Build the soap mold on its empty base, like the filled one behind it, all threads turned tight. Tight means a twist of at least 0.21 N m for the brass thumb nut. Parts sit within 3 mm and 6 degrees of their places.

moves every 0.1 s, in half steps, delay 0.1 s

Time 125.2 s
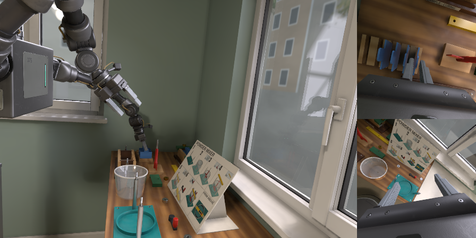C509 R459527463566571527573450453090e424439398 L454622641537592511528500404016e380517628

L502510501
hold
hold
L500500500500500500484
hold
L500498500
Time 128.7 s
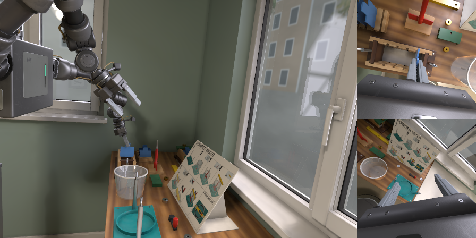C509 R458527463566570527573450453090e424439398 L432601590538592510527499404003e379506630

L502508501501502498500
L501508498
L498510499
L498510499
L500510500
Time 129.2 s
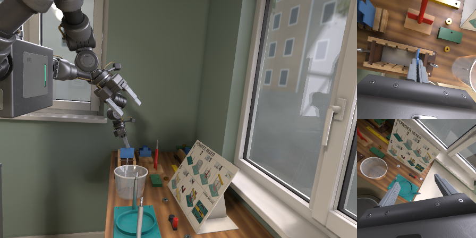C509 R458527463566570527573450453090e424439398 L432604590538592510527500404003e378507630

L500508500
L500510500
L500510500
L500510500
L498508499
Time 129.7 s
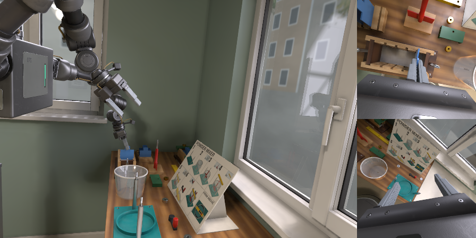C509 R458527463566570527573450453090e424439398 L432606590538592510527500404003e379509630

hold
hold
hold
L502516501
L502532501
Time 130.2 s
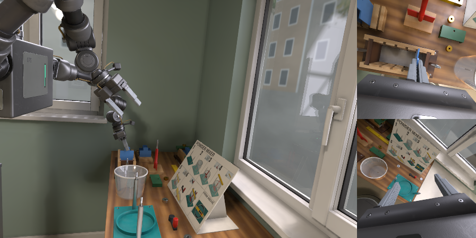C509 R458527463566570527573450453090e424439398 L432608590538592510527500404003e379510630

L501542498
L501542498502500501500
L500536500
L500528500
L500518500
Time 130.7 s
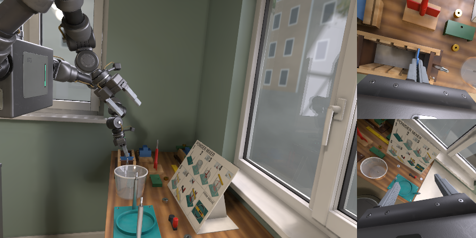C509 R458527463566570527573450453090e424439398 L432618590538592511527501404003e380516628

L498512499
hold
hold
hold
L500500500
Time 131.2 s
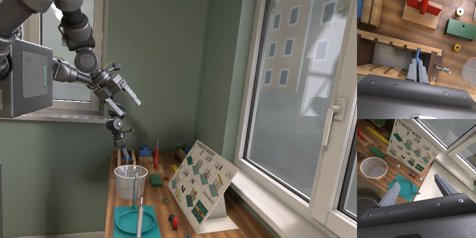C509 R458527463566570527573450453090e424439398 L432619590538592511527501404003e380517627

hold
hold
hold
L500500500500500500510
hold
hold
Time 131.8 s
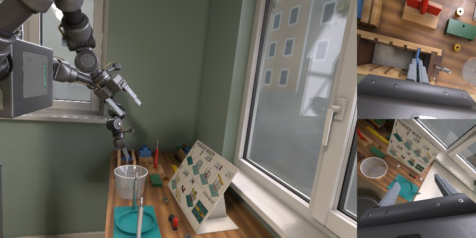C509 R458527463566570527573450453090e424439398 L432619590538592511527500404012e380517628

hold
hold
L495490498
L489478495
L485460495
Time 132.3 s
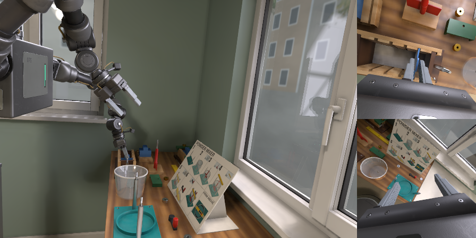C509 R458527463566570527573450453090e424439398 L431618590538592511527500404013e379516628

L486450498501500498503
L500460530
L518482569502498496500
L528496600500498496500
L532502612501500494500e451490522
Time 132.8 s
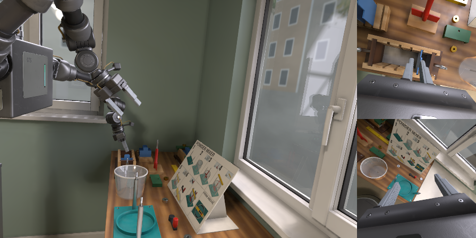C509 R458527463566570527573450453090e424439398 L432609598540591512527501404016e371511634

L533504615501500492500e459488519
L532506612503500493500
L531506609503500493500
L532504608501500492500
L528506600501498494500
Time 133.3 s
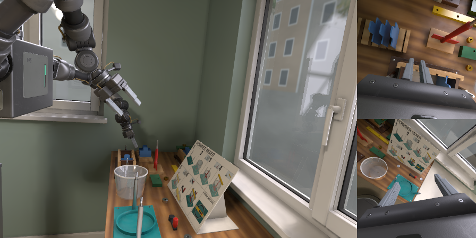C509 R458527463566570527573450453090e424439398 L441611627545588513527500404016e363510637

L524506591502498495500
L520504565
L512502547
L509500524501500498500
L504500511
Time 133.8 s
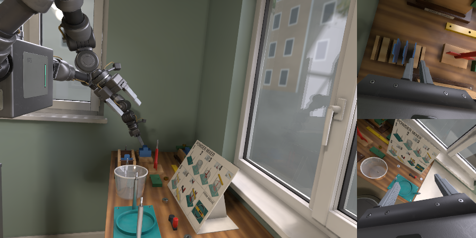C509 R458527463566570527573450453090e424439398 L446612646547587514528500404016e364512636

L501500503
hold
hold
L500498500
hold
hold
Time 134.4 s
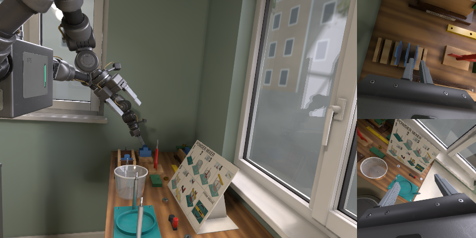C509 R458527463566570527573450453090e424439398 L446612647548587514528500404016e364512636

L500500500
hold
L500502500
L507516503
L517532505
L524542506
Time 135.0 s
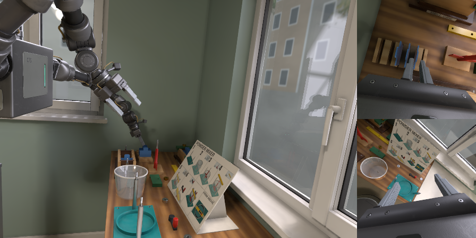C509 R458527463566570527573450453090e424439398 L448615647548587514528500404016e367514635

L523540508
L517532505
L512522503
L506512501
hold
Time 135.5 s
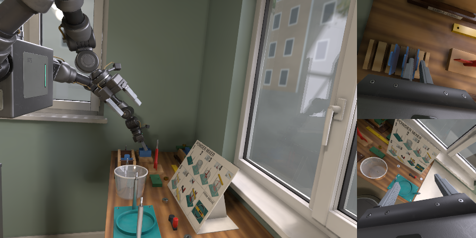C509 R458527463566570527573450453090e424439398 L452623648548587514528500404016e373520631

hold
L500500500500502500484
hold
hold
hold
hold
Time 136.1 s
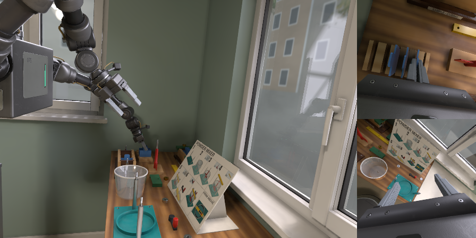C509 R458527463566570527573450453090e424439398 L452623649548587513527500404003e373520631

hold
L500482500
L500464500e491472511
L499442497e486456518
L496430494
L492414479
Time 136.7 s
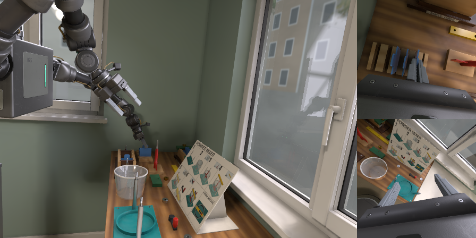C509 R458527463566570527573450453090e424439398 L452615648548587514527500404003e370512634

L484406462
L471418437
L461438413500500500500
L457466398
L454488390e493490501
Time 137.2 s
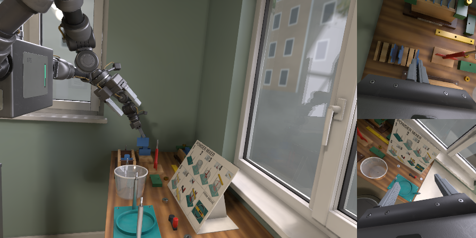C509 R458527463566570527573450453090e424439398 L445595633548586514527500404003e359503639

L453508388
L454520390
L457526403
L462526416
L473520438
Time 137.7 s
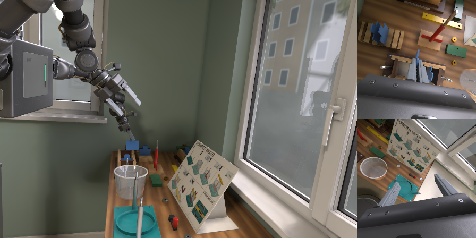C509 R458527463566570527573450453090e424439398 L434598607548586514527500404003e363505638

L482514457
L491508476
L496504489
L497502497
hold
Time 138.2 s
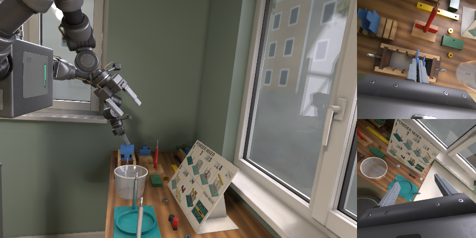C509 R458527463566570527573450453090e424439398 L430601599548586514527500404003e366507636

hold
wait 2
L500502500
L500504500
L500506500
L500506500
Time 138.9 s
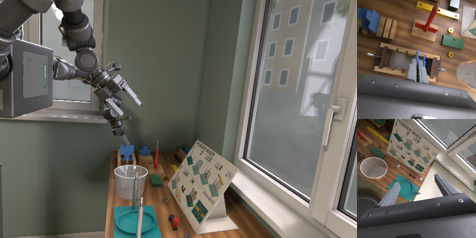C509 R458527463566570527573450453090e424439398 L430602599548587514527500404003e366508636

L500508500
L500510500
L500510500
L500510500
L500510500
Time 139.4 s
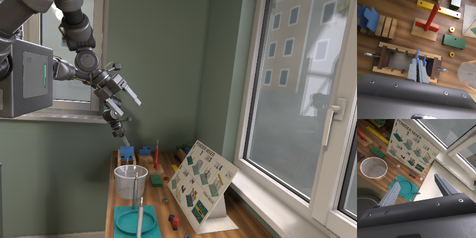C509 R458527463566570527573450453090e424439398 L430604599548587514527500404003e366509636

L500510500
L498510499
L500510500
L500506500
hold
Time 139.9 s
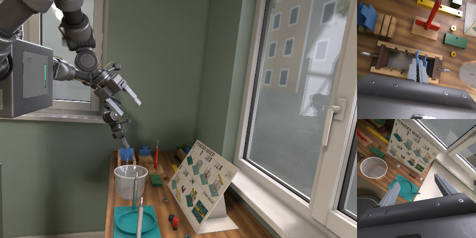C509 R458527463566570527573450453090e424439398 L430607599548587514527500404003e367511636

L498500499
hold
hold
L500516500
L500534500
L500544500e508522492
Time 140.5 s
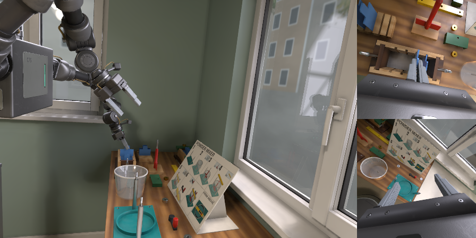C509 R458527463566570527573450453090e424439398 L430610599548587514527500404003e367513635

L500542500e510518493
L500536500
L498528499
L498518499
L498512499
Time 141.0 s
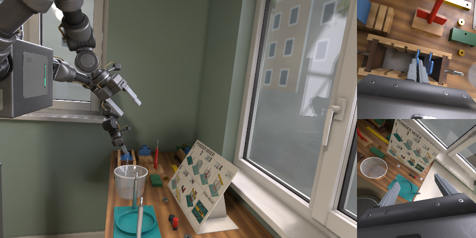C509 R458527463566570527573450453090e424439398 L430619599548587514527500404003e369517633

hold
hold
hold
L500500500
hold
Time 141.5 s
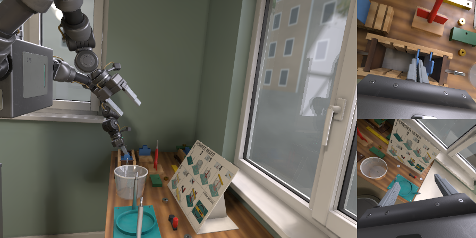C509 R458527463566570527573450453090e424439398 L430619599548586514527500404003e369517633

hold
hold
L500500500500500500510
hold
hold
hold
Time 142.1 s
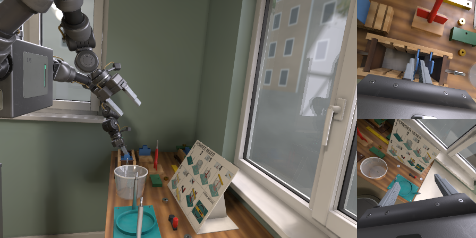C509 R458527463566570527573450453090e424439398 L430619599548587514527500404013e369517633

hold
L495490498
L486478496
L481462494
L481452498500500500503
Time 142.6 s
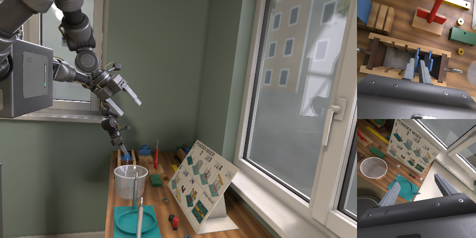C509 R458527463566570527573450453090e424439398 L427615598548587514527500404013e367515635

L497462527
L517482566
L530496596
L535502609
L534504611e481484509
